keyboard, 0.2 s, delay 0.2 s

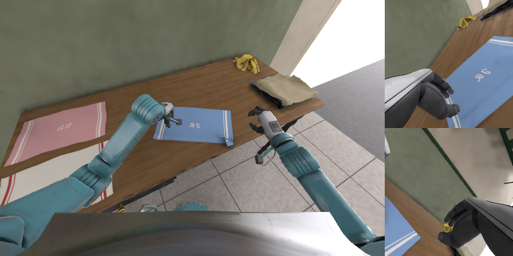R 248 417 335, -11 72 69, -12 -70 70, 26, tips 16 26 124, 21 67 125, 4 67 125. L -103 465 361, 0 100 2, -7 2 -100, 26, tips 15 -26 124, 21 -68 125, 4 -68 125. Base. Head 0 55. Camera 1367, 0 82 57, 100 0 0

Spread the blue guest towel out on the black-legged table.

R> a19 f10 w3 k6 e2 L> f2
